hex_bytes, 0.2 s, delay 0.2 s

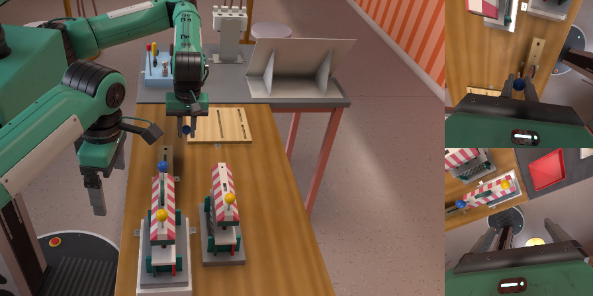R -172 532 523, 0 100 0, -8 0 -100, 110. L -55 682 887, -1 100 1, -99 -1 -11, 22. Base. Camera 890, 4 63 77, 100 -7 0

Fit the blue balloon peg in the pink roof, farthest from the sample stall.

8008008008008008000009D56B1719800800800FEF800800800
